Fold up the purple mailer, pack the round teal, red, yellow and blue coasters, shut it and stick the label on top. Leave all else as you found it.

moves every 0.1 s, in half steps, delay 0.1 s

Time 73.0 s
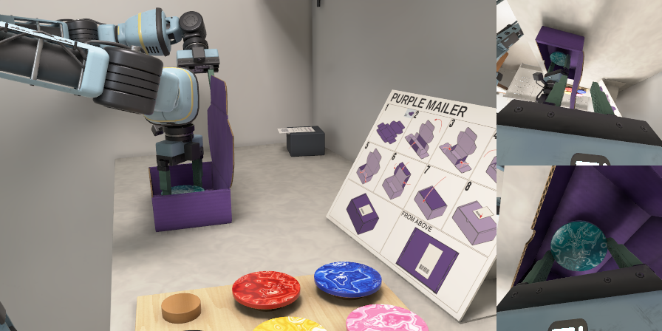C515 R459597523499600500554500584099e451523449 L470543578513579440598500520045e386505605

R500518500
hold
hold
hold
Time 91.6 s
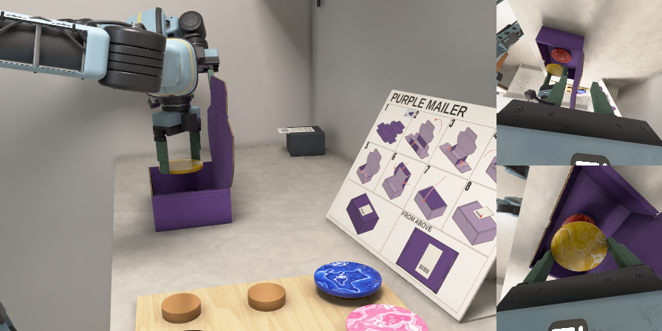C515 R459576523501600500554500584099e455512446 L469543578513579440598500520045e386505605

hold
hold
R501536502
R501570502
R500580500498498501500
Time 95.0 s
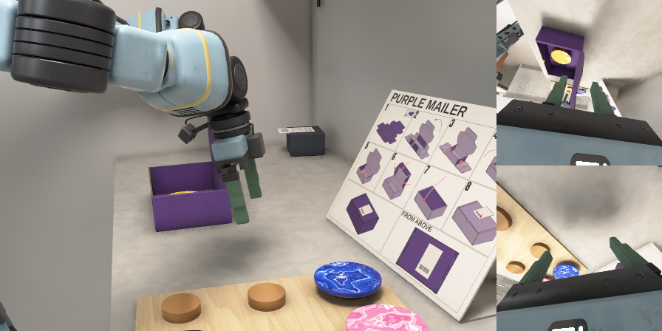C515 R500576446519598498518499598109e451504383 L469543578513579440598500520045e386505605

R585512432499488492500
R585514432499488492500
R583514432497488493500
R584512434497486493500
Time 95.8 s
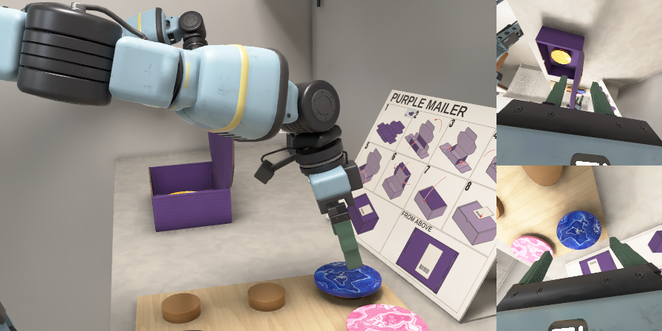C515 R534581418527596500501500600109e452508385 L470543578513579440598500520045e386505605

hold
R501532504
R504560505
R502564506
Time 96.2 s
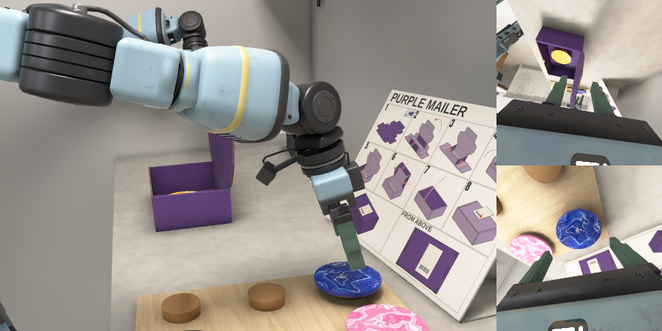C515 R534583419528596499501500600109e452509386 L469543578513579440598500520045e386505605

R503546501
R500526500
hold
hold
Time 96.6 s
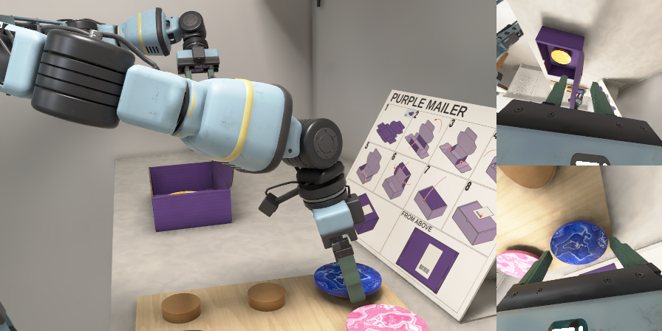C515 R535594419527596499501500600109e453514391 L469543578513579440598500520045e386505605

R500500500500500500483
hold
hold
hold
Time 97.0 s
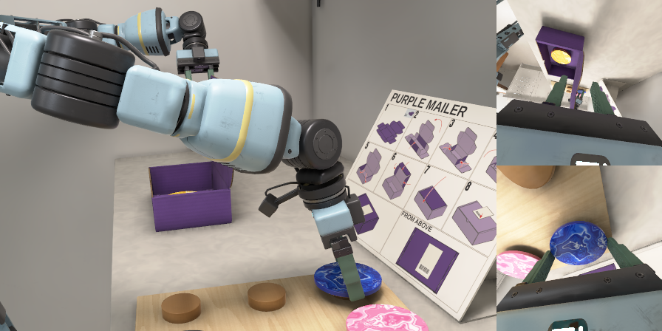C515 R535594420527596500501500600099e453514391 L469543578513579440598500520045e386505605

hold
hold
R490466508500498500504
R479434517500496500500
R465432531500494500500
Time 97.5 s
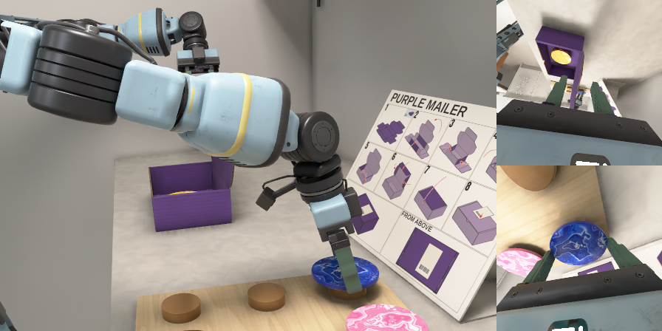C515 R533589421528596500500500600099e453513389 L470543578513579440598500520045e386505605

R451452543500492500500
R438468555500490500500e491474473
R428476563501488502500e492478480
R425480567501486502500e495486487
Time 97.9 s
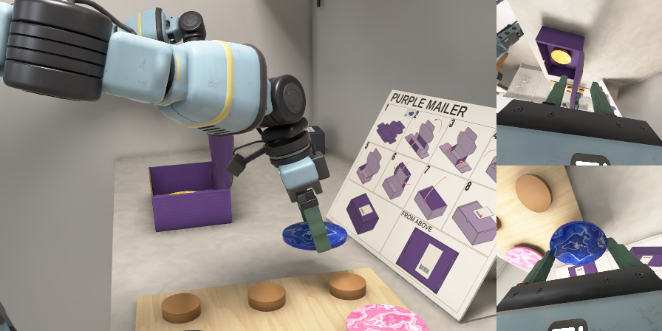C515 R520579433528596502492501600099e450505380 L469543578513579440598500520045e386505605

R425480567501486502500e497490493
R424480567501488502500e501492497
R425480567500488500500e504492505
R425482567500486500500
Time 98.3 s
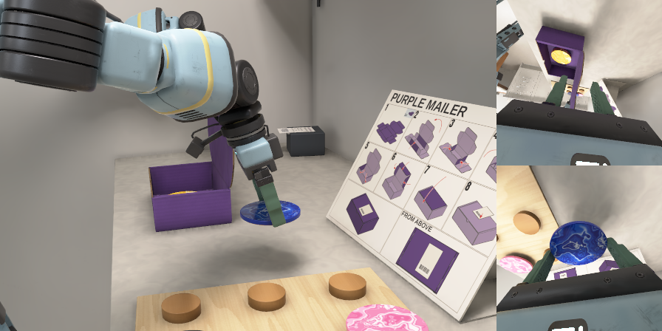C515 R505575445528596504484500599099e450503379 L469543578513579439598500520045e386505605

R426480568500486500500
R425484567501488502500
R426484568501488502500
R429488571501488502500
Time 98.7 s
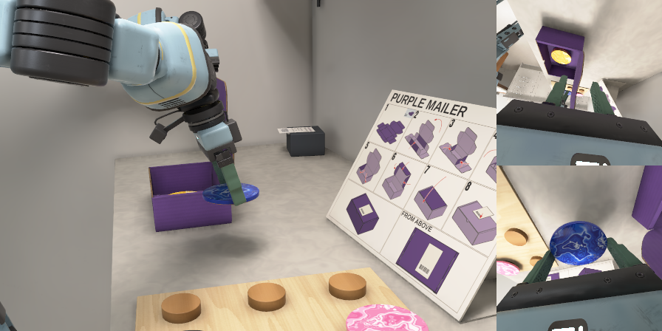C515 R487571462527596507473500596099e453502385 L469543578513579440598500520045e386505605

R433494574500488500500
R441500578500486500500
R447504584500486500500e522504571
R456508589501488502500e520506582
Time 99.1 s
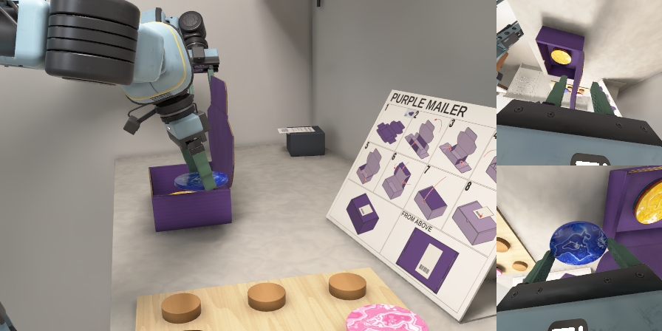C515 R475570477526596510465500594099e456504394 L469543578513579440598500520045e386505605

R464510594501488502500e516510588
R470512596500488500500
R470512598502488499500
R472510597502488499500
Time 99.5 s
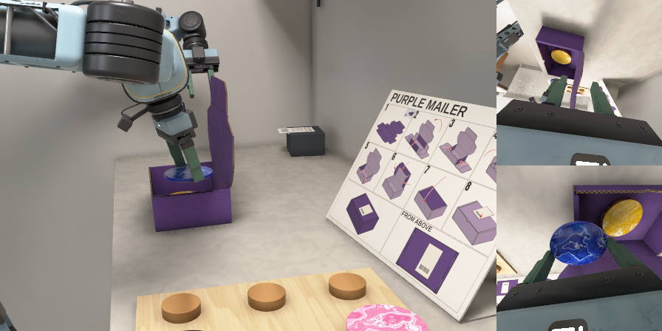C515 R467572498525596512456501590099e460505413 L469543578513579440598500520045e386505605

R471510595502486499500
R471512595500486500500
R474512590500488500500
R484506556
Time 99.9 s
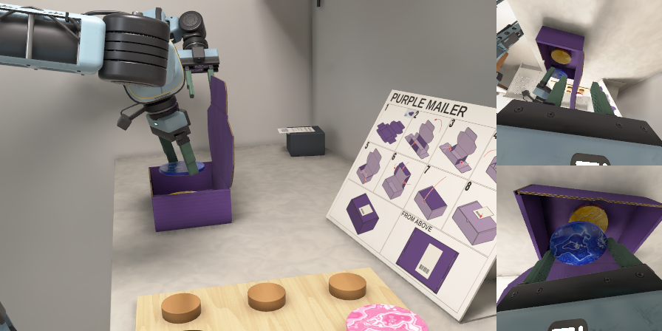C515 R461575519523596514448500585099e459508433 L469543578513579440598500520045e386505605

R494500517
hold
R501498497
hold
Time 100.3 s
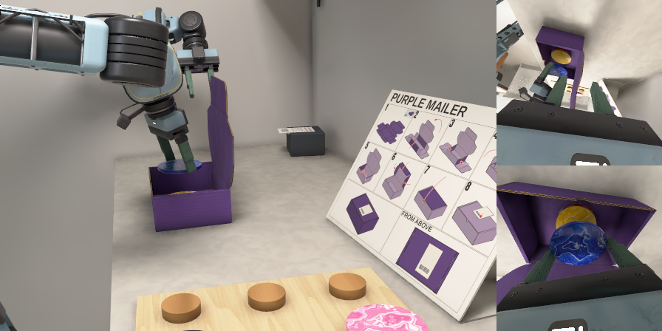C515 R460575523523596515446500584099e457509440 L469543578513579440598500520045e386505605

hold
R503534501
R504566500
R502574499
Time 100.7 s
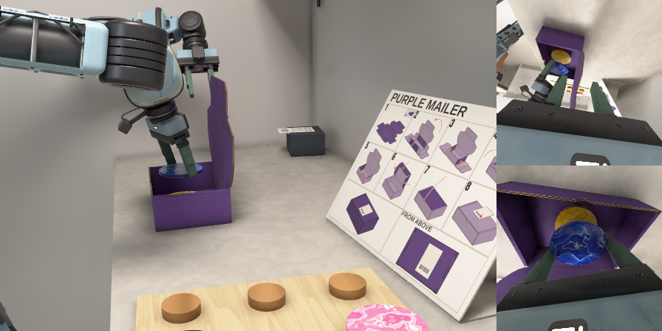C515 R460583524523596515446500584099e456513441 L469543578513579440598500520045e386505605

R502560499
R500546500
R497530499500500500510
R500514500
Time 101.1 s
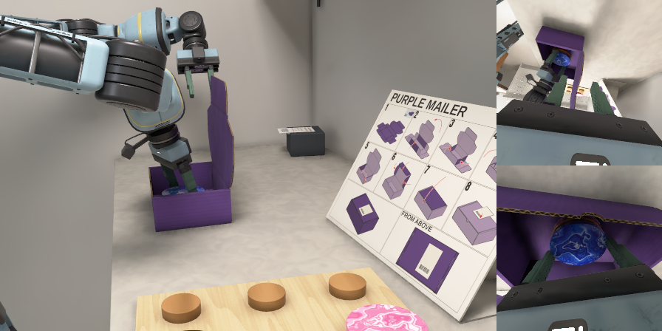C515 R460593524523596515446500584099e455518441 L469543578513579440598500520045e386505605

hold
hold
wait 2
R500464494501506502496
R500428489501512502486
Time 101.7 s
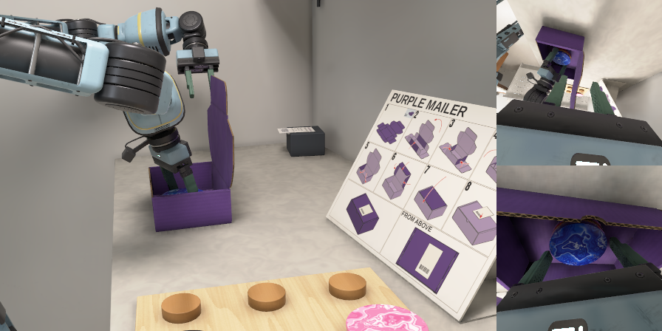C515 R460594524523596515446500584109e455519442 L469543578513579440598500520045e386505605

R502420484501520504500
R500434478500528506491
R502442473501532508500
R503448471503534507495
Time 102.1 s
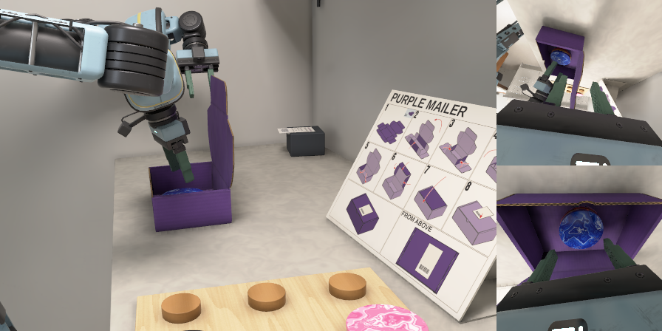C515 R460577520522597512462497593086e458510436 L469543578513579440598500520045e386505605

R506458467503534507500
R508464467501534508495
R512468465501534508500
R509472464502534510496
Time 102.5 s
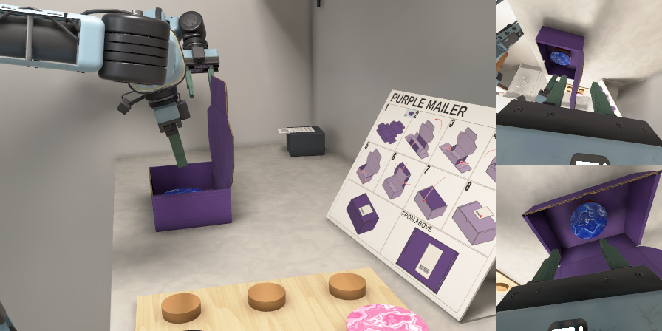C515 R462567512519598508488494599076e460507430 L469543578513579440598500520045e386505605

R511474463504536509500
R511474463503536507495
R511474463501534508500
R512474465501534508496
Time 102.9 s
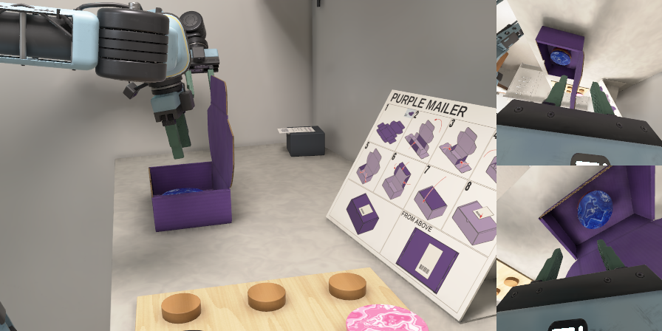C515 R464562505515599507512491599067e460506424 L469543578513579440598500520045e386505605

R512472465501534508500
R511472463501534508495
R511474463503534507500
R511474463503534507496
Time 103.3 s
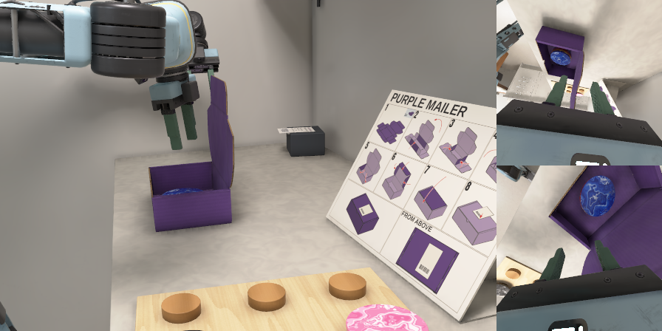C515 R467556496510599504541492591058e460503415 L469543578513579440598500520045e386505605

R512474465501534508500
R512474465501536508495
R511474463501536508500
R514474464503534507497
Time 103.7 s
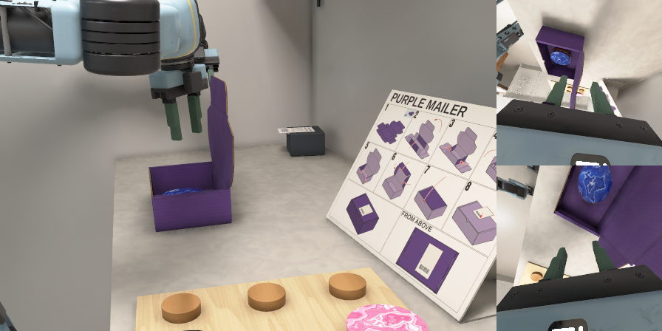C515 R469551489506600504561493579049e460502410 L469543578513579440598500520045e386505605

R516474470504534509500
R521476477502534510500 L502502499
R532482489501534508500 L505508496501500502500
R545486504503534507500 L510516492
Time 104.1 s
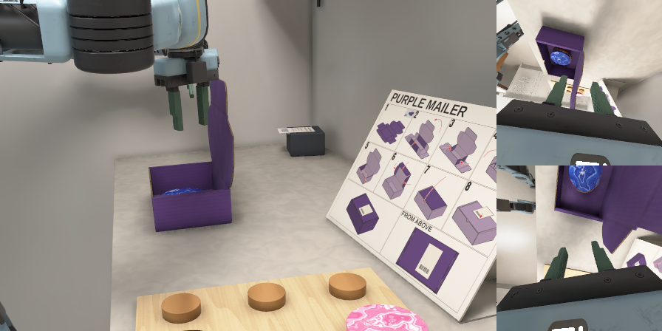C515 R473544482500600506582497557046e459500404 L470543578513579440598500520045e387505604

R554490517503534507500 L513518488499502503500
R562492525501534508500 L513518488500502504500
R566494530501534508500 L511518489
R561494527502532506500 L512516491501500502500
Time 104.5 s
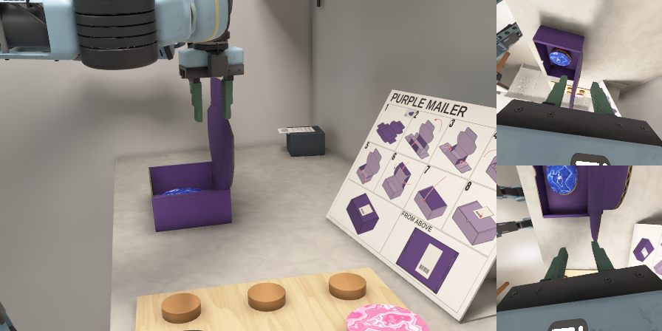C515 R485542486495600508594502534046e460499412 L472547575510579439598502519045e391506601

R537496517501520502500 L507510495
hold
hold
R499500498502500499500
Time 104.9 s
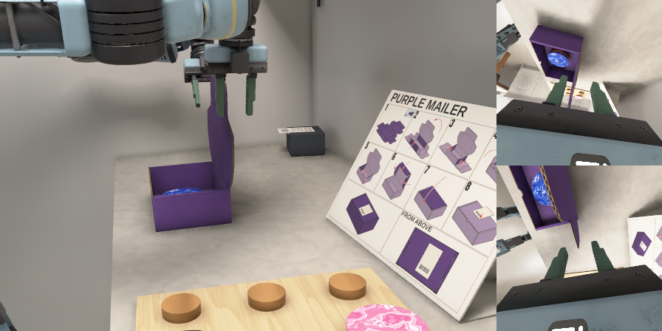C515 R492541489494599509597504522046e461498416 L473549574510579440598503519045e392507600

hold
hold
hold
R494526502499500498483 L501522487498500501484
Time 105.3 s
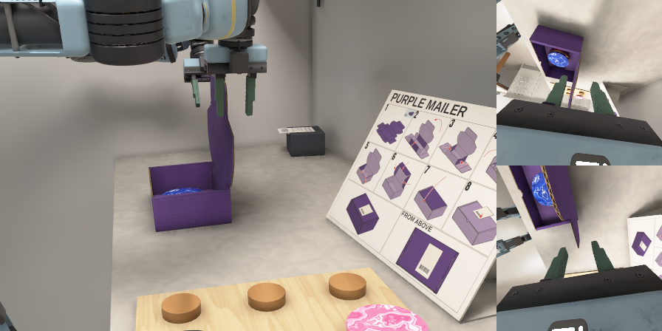C515 R492542489494599510598503522046e461499415 L473549574510579440598503519045e392507600

R491552504499502498472 L505542474498498501473e504516494
R493566505 L506552465
R498556505 L506542467
R497536503 L503526480
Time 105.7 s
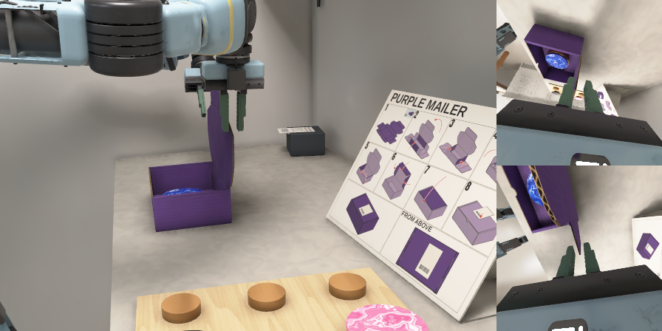C515 R491552490495599509598503521018e460504415 L474557569510579439598504520018e392511598

L501508493
hold
R500500500500500500482 L500500500500500500482
hold
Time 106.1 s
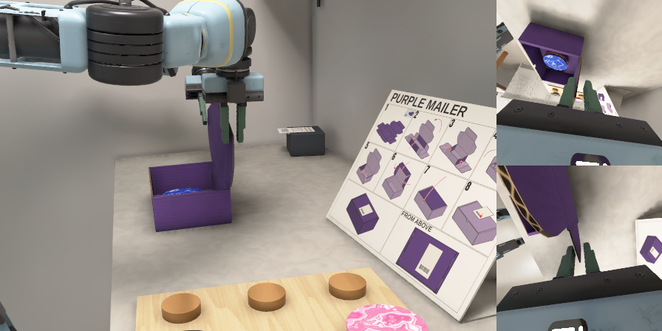C515 R490555490495599509598503521018e460505415 L475559567510579439598503520018e392512598

hold
R500500500
hold
hold
R497500499501514497500 L499500498499486498500
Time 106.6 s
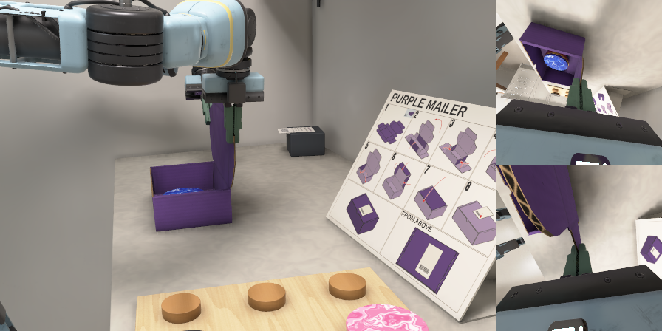C515 R490555490495599509598503521002e460505415 L474559567510579439598503520002e392512598

R496500495500530496500 L496500495500470496500
R494500496500536496500 L493500492500464496500
R494500496500536496500 L494500491499464498500
R499500498499538498500 L498500490499464498500e464492528
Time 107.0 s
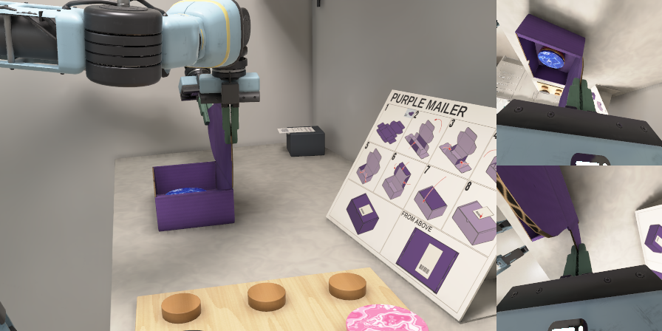C515 R489555489499599510600501500002e460506412 L473559566524579444591501540002e383513605

R502500499500538500500 L500500489500462500500
R500500500500536500500 L502500488500462500500
R500500500500536500500 L502500488499464498500
R499500503500538500500 L501500487500464500500
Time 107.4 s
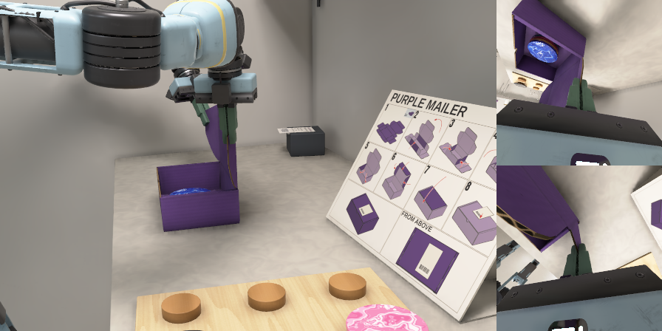C515 R489555489503599510596500473002e460506411 L473559563539579453577500564002e377511610

R500500504500538500500 L503500486500464500500
R501500504500536500500 L505500485500464500500
R500500504500536500500 L505500485498464501500
R500500506500538500500 L504500483498464501500
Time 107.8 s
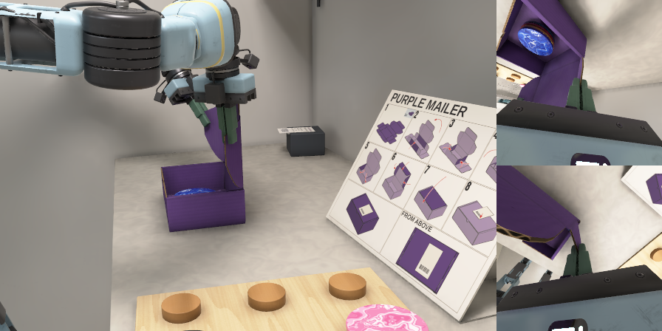C515 R489555490506599509585500447002e460506412 L474559561551579466556500583002e376509610

R503500507501536502500 L506498483500464500500e511492496
R503500507500536500500 L508498482499464498500e518494491
R503500507500536500500 L510500481497464499500
R503500507501536502500 L509500479498466501500
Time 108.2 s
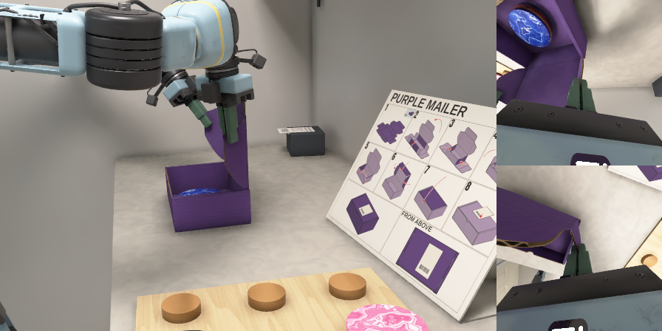C515 R490555491508599507567499426002e460506415 L475559557559579481531500595002e380509609

R504502509499536503500 L509500479498464501500
R506500510500536500500e502494516 L512498480499464498500
R504502511500536500500e502494516 L513500480499466498500
R504502511501534497500 L512500480499466496500
